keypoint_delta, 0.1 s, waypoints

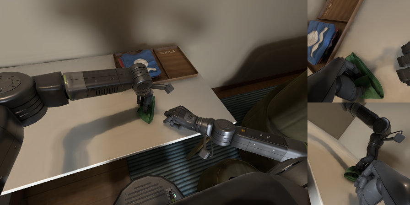R 80 507 281, -52 80 30, -69 -60 40, 0, tips 21 44 81, 18 48 125, 6 44 74, -10 40 66, -22 39 60. L -9 513 348, -8 94 -33, -21 -34 -91, 16, tips 15 -31 124, 21 -62 126, 4 -62 126, -13 -62 122, -28 -64 109. Base. Head -17 49. Camera 1325, 4 80 60, 100 -5 0

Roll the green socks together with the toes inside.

R500501501500501500500501500t500501501i500501500m500500500r500500500l500501500 L496496489508512524508504536t500500500i500498500m500498500r500498500l500498500 B500500500 E503499
